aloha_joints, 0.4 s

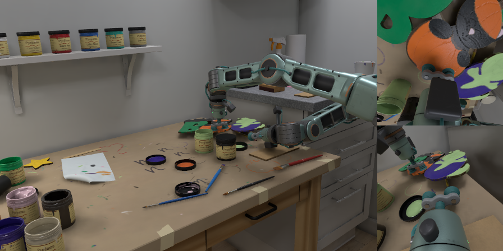R joints 72 -13 81 77 -16 101 87, 590 161 37, 94 -18 -29, -19 -98 -1, 40. L joints 105 -1 -14 34 -41 -58 15, 752 208 36, 11 -11 -99, -36 -93 6, 0. Torso joints 501. Camera -271 1084 443, 79 -55 -27, -59 -81 -5
[1.836, -0.019, -0.243, 0.599, -0.719, -1.019, 0.263, 0.00, 1.257, -0.231, 1.406, 1.345, -0.272, 1.758, 1.520, 1.00, 0.501]

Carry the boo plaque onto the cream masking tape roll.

[1.759, -0.037, -0.167, 0.452, -0.536, -1.087, 0.338, 0.00, 1.264, -0.243, 1.382, 1.394, -0.283, 1.822, 1.533, 1.00, 0.501]
